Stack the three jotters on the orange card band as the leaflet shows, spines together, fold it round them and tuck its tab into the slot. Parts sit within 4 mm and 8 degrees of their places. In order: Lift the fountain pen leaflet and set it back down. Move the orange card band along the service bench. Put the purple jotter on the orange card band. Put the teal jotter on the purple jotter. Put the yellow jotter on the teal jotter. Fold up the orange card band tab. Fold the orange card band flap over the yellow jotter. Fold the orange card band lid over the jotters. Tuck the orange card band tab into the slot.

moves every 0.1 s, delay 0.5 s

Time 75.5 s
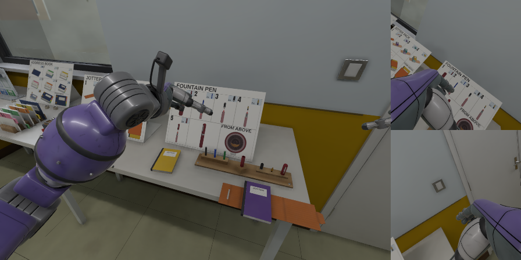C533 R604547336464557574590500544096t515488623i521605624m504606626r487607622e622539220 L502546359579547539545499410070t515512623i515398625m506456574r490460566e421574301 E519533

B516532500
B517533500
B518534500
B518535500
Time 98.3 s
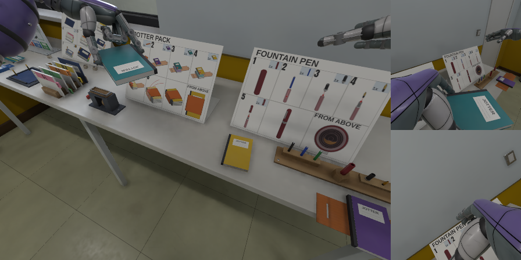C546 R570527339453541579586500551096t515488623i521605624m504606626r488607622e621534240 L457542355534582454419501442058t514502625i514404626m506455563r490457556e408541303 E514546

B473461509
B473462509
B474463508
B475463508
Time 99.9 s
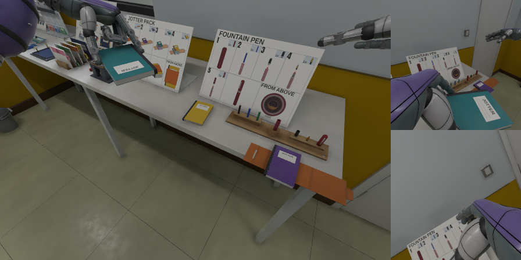C546 R570527339453540579586500551096t515488623i521605624m504606626r488607622e621534240 L457542355534582454419501442058t514502625i514404626m506455563r490457556e408541303 E514546

B486480505
B488482504
B489483504
B490485503
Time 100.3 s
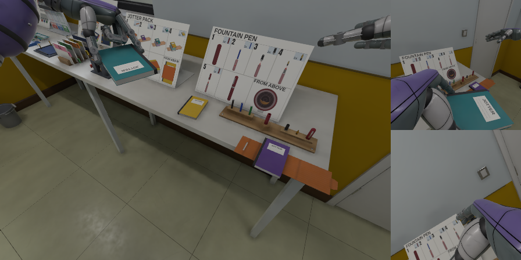C546 R570527339453540579586500551096t515488623i521605624m504606626r488607622e621534240 L457542355534582454419501442058t514502625i514404626m506455563r490457556e408541303 E514546

B491487503
B492489502
B493490502
B494491502
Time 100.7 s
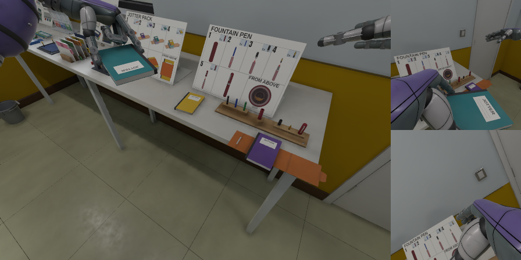C546 R570527339453540579586500551096t515488623i521605624m504606626r488607622e621534240 L457541355534582454419501442058t514502625i514404626m506455563r490457556e408541303 E514546

B495493502
B496495501
B498497501
hold
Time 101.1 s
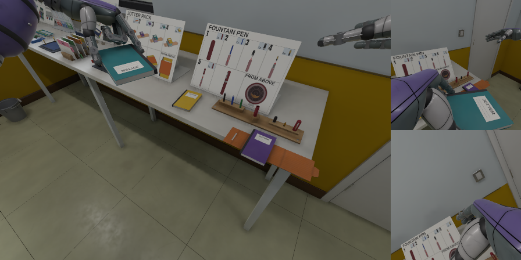C546 R570527339453540579586500551096t515488623i521605624m504606626r488607622e621534240 L457542355534582454419501442058t514502625i514404626m506455563r490457556e408541303 E514546

hold
hold
hold
hold
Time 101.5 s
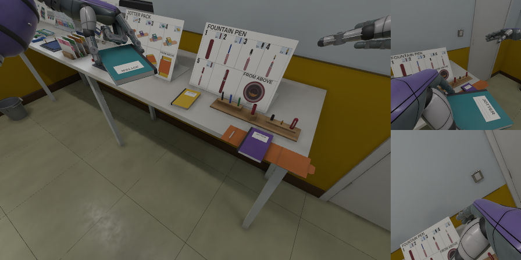C546 R570527339453540579586500551096t515488623i521605624m504606626r488607622e621534240 L457541355534582454419501442058t514502625i514404626m506455563r490457556e408541303 E514546

L507505499500496500500
L515511499500491500500t503459498i503539500
L522518498500486500500
L527521498500483499500
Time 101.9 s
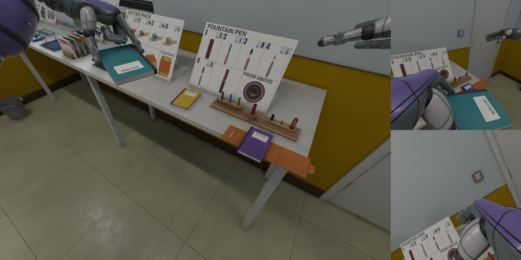C546 R570527339453541579586500551096t515488623i521605624m504606626r488607622e621534240 L457542355534582454419501442058t514502625i514404626m506455563r490457556e408541303 E514546

L531524497500481499500
L532524497500480499500
L533524497500480499500
L532524497500480499500
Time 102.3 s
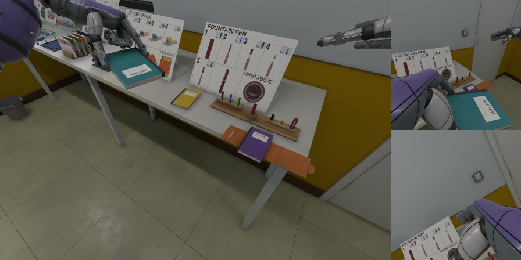C546 R570527339453541579586500551096t515488623i521605624m504606626r488607622e621534240 L461544355538582457423501436058t514502625i515403626m506455563r490457556e407543302 E514546

L533525497500480499500
L532523497500481499500
L533524497500481499500
L533524497500481499500t504461498
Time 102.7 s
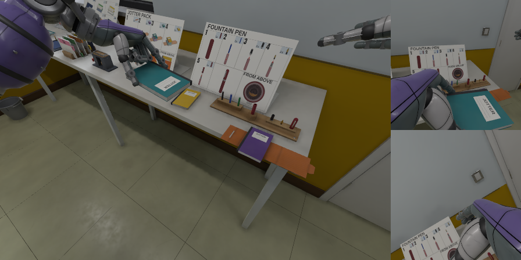C546 R570527339453541579586500551096t515488623i521605624m504606626r488607622e621534240 L474554354548582469443502418057t514501625i516403626m506455563r490457556e402550295 E514546

L534524497500480500500
L534524497500480500500
L534524497501480499500
L533524497501480499500
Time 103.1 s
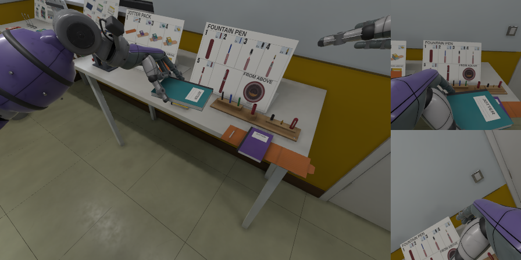C546 R570527339453541579586500551096t515488623i521605624m504606626r488607622e621534240 L488564354556581483468502405057t514501625i516403626m506455563r490457556e401554293 E514546

L534524497500480500500
L533523497500480500500e544523509
L534525497500480500500e547522506
L533524497500480500500e549521503
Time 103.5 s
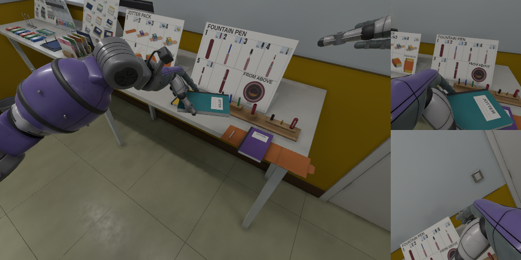C546 R570527339453541579586500551096t515488623i521605624m504606626r488607622e621534240 L502574353558581499495502400057t515501625i516403626m506455563r490457556e408562295 E514546

L534524497500480500500e552519500
L534525497500480500500e554517498
L535525497500480500500e555514495
L535525497500480500500e555510492
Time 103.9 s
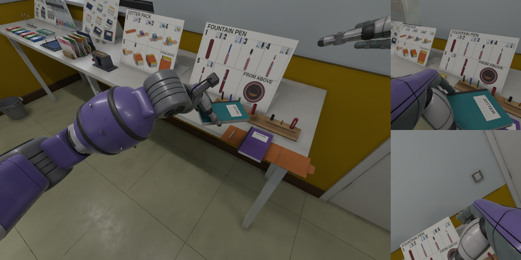C546 R570527339453541579586500551096t515488623i521605624m504606626r488607622e621534240 L516584352557581516523502403057t515502625i516403626m506455563r490457556e424573299 E514546

L534523497501481500500e555506490
L534524497500481500500e555502488
L534524497500481500500e555496489
L533522497500482499500e552487493
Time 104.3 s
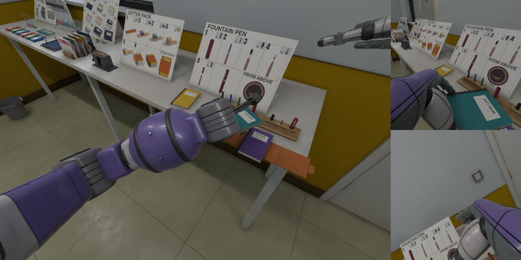C546 R570527339453541579586500551096t515488623i521605624m504606626r488607622e621534240 L529594352551580531549502413057t515501625i516403626m506455563r490457556e445580299 E514546

L526518497500485500500e541484496
L517512499501490500500e530485498
L508506499500495500500e516491499
Le506496500
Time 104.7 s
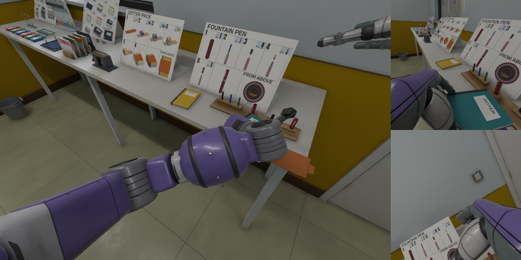C546 R570528339453541579586500551096t515488623i521605624m504606626r488607622e621534240 L543604351541580543571501430057t515501625i516403626m506455563r490457556e468584295 E514546

L500500500
L500500500500500500500
hold
L500501500
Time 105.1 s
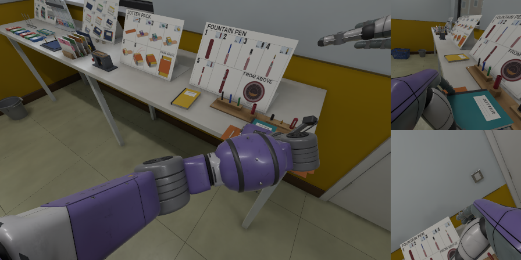C546 R570527339453540579586500551096t515488623i521605624m504606626r488607622e621534240 L552611351532580551583502445057t515502625i516403626m506455563r490457556e485578293 E514546

L500508500502500499500e498500501
L500516500504500499500e498500502
L499519500504500499500e498499503
L499516501e500497503
L500512500501500499500e501497502
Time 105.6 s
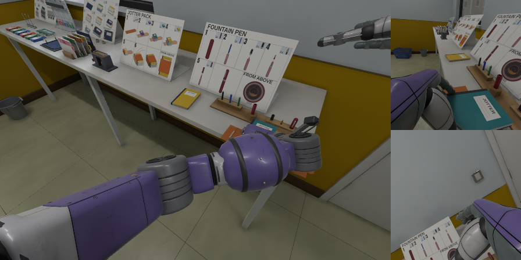C546 R570528339453541579586500551096t515488623i521605624m504606626r488607622e621534240 L553611351532580551584502445057t515502625i516403626m506455563r490457556e487577293 E514546

L500509500e501498501
L500505499500500500500e501499501
L500501500
hold
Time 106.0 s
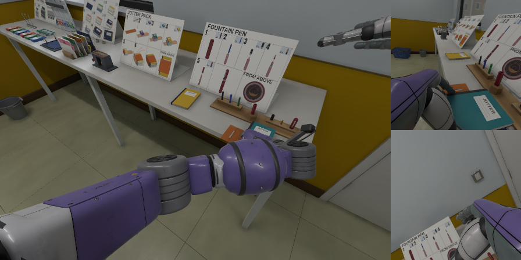C546 R570528339453541579586500551096t515488623i521605624m504606626r488607622e621534240 L553616351532577554584503445057t515502625i516403626m506455563r490457556e486577293 E514546

hold
L500500500t501480501i500521502
Lt500499500i500501500
Lt500501500i500499500
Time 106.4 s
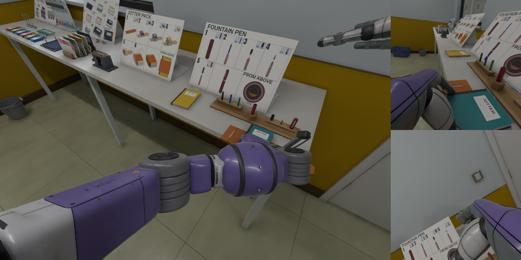C546 R570528339453541579586500551096t515488623i521605624m504606626r488607622e621534240 L553620351533577555584503446057t515502625i516403626m506455563r490457556e487576294 E514546

Lt500501501i500499500
Lt500501501i500499500
Lt500502500i500499500
Lt500506498i500497499m500501504r500501504
Lt500507498i500496498m500500506r500503506
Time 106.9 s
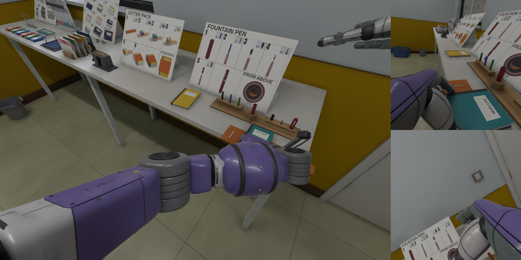C546 R570528339453540579586500551096t515488623i521605624m504606626r488607622e621534240 L553620351533577555584503446060t515503625i515402626m506455563r490457556e487576294 E514546

Li500495498m500500506r500502508
Lm500500506
Lm500501505r500500504
Lm500501504
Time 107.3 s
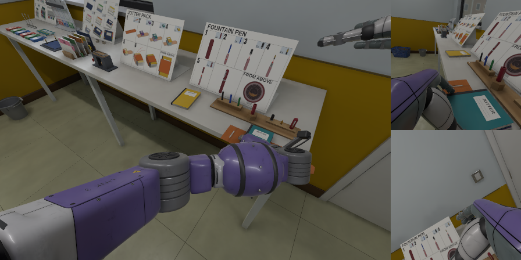C546 R570528339453540579586500551096t515488623i521605624m504606626r488607622e621534240 L553620351533577555584503446063t515505625i516400626m506455563r490457556e487576294 E514546

Lr500500502
hold
hold
hold
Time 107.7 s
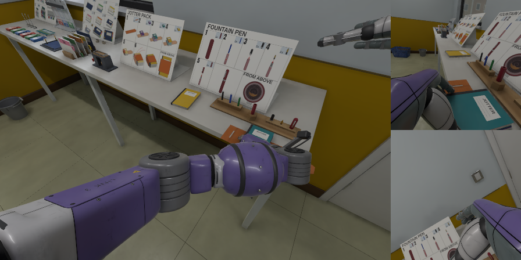C546 R570528339453541579586500551096t515488623i521605624m504606626r488607622e621534240 L553620351533577555584503446070t515512623i516399625m506456571r490460564e487576294 E514546

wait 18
L498489497e495495507
L495476495e491490514
L492463496501498500500e490489514
L487459500501496499500
L472469508502494499500
L456483516502494499500
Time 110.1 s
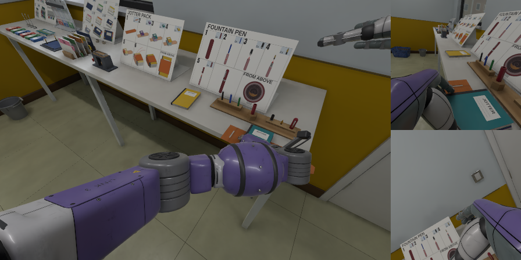C546 R570528339453541579586500551096t515488623i521605624m504606626r488607622e621534240 L553620351533577555584503446069t515512623i516399625m506456574r490460566e487576294 E514546

L446496520502494500500e456504513
L445499521502494499500e455502511
L445500521502494499500e455501508
L446501520502494499500e456501504
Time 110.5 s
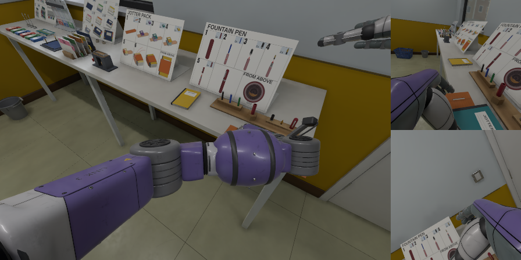C546 R570527339453540579586500551096t515488623i521605624m504606626r488607622e621534240 L548605350532576557586503448069t515512623i516399625m506456574r490460566e483572299 E514546

L445501520502494500500e456500502
L445500520502494499500e458498500
L446500520502494499500e459497498
L446500520502494499500e461495497
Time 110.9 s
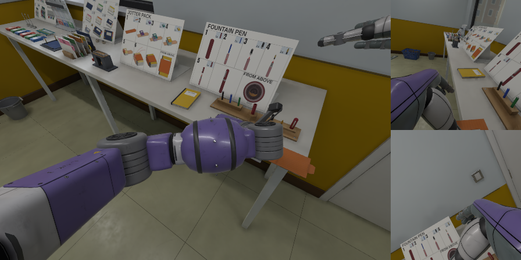C546 R570527339453541579586500551096t515488623i521605624m504606626r488607622e621534240 L527603358528574562590503456069t515512623i516399625m506456574r490460566e466573304 E514546

L447501520502494499500e463495495
L445501520502494500500e464493494
L446501520502494500500e466493493
L446500520502494499500e468492492
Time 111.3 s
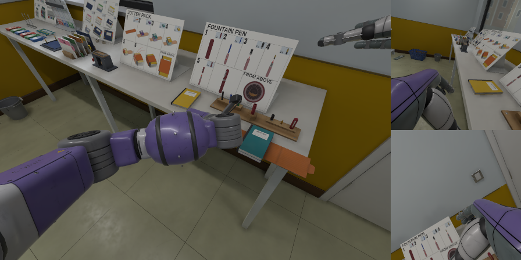C546 R570527339453540579586500551096t515488623i521605624m504606626r488607622e621534240 L504603366523572566593503464069t515512623i516399625m506456574r490460566e448573305 E514546

L446500520502494499500e469492492
L445499520503494499500e471490491
L445501520502494499500e474491491
L446500520502494499500e477490491
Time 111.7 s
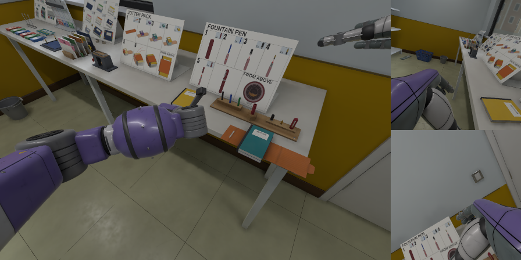C546 R570527339453540579586500551096t515488623i521605624m504606626r488607622e621534240 L482603375518570569596503471069t515512623i516399625m506456574r490460566e432571303 E514546

L448506519502494499500e482493492
L453508518503495499500
L467515512502495499500
L484520505501496500500
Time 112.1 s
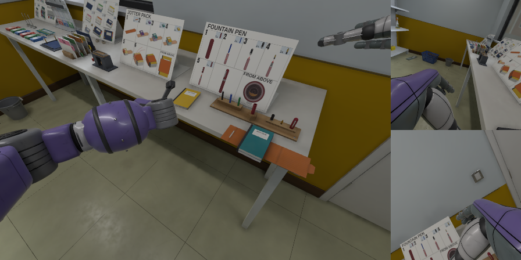C546 R570527339453541579586500551096t515488623i521605624m504606626r488607622e621534240 L462603382514567572598503479069t515512623i516399625m506456574r490460566e420567300 E514546

L497514501
L500506500
hold
hold
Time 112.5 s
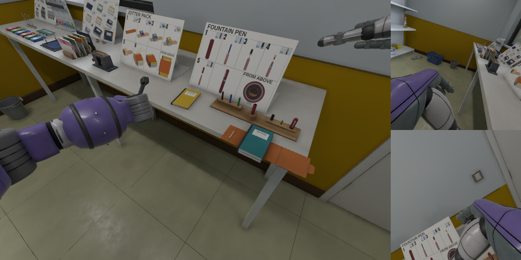C546 R570527339453540579586500551096t515488623i521605624m504606626r488607622e621534240 L439605391509564576599501487069t515512623i516399625m506456574r490460566e412565297 E514546

hold
B501502497
B502506485
B505513468
B508521451
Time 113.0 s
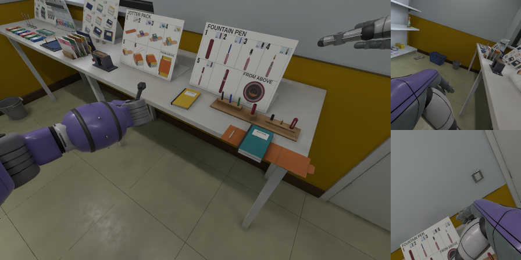C546 R570527339453540579586500551096t515488623i521605624m504606626r488607622e621534240 L437610392507564576600501490069t515512623i516399625m506456574r490460566e413567296 E514546

B511526439
B512529430
B512530428
B512528432
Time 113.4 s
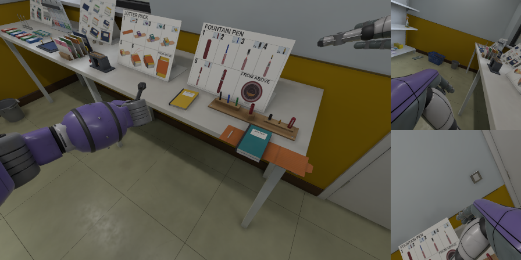C546 R570528339453540579586500551096t515488623i521605624m504606626r488607622e621534241 L437610392507564576599501490069t515512623i516399625m506456574r490460566e412567295 E514546

B510523445
B507518457
B504510475
hold
